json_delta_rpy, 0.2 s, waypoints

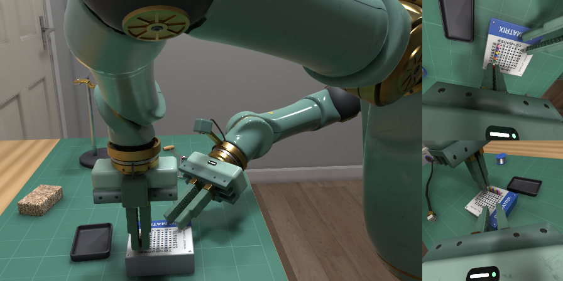R 340 344 49, -7 89 -45, 100 8 1, 16. L 319 428 56, 1 0 -100, -61 -79 0, 3. Camera -124 697 392, 69 -64 -34, -68 -73 0

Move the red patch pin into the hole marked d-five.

{"right": {"position": {"x": 1.4, "y": -0.8, "z": -8.2}, "rotation": {"roll": -1.3, "pitch": -0.1, "yaw": -0.1}}, "left": {"position": {"x": -0.4, "y": 0.8, "z": 15.6}, "rotation": {"roll": 0.0, "pitch": -0.1, "yaw": 0.0}, "grip": 0.00}}
